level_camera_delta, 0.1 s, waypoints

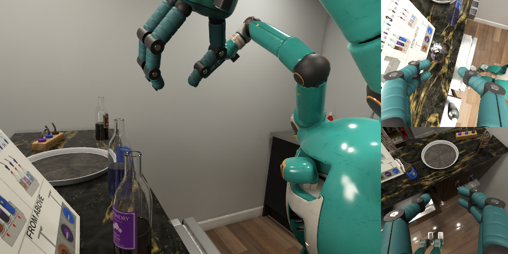R 58 -17 889, -68 73 -2, -2 1 100, 50, tips 0 -34 146, 12 33 147, -12 33 147. L -19 0 328, -29 88 36, 79 1 61, 49, tips 0 33 145, 12 -33 147, -12 -33 147. Base. Camera 1373, 1 22 98, 100 -5 0

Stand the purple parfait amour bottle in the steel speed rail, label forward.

R500500500499501501501t500500500i500500500m500500500 L500500501502501500499t500500500i500501499m500501499 B500500500
